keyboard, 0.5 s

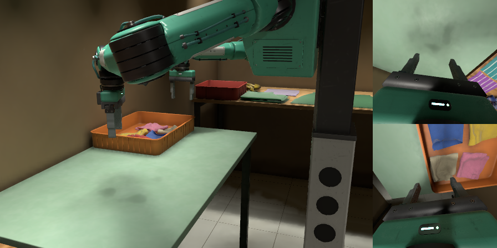R -22 304 1643, -1 100 -1, -93 -1 36, 79. L -212 288 1033, 0 100 0, -2 0 -100, 80. Base. Camera 489, 0 26 97, 100 1 0

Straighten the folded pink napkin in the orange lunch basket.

R> d88 r13 s27 i1 q5 z11
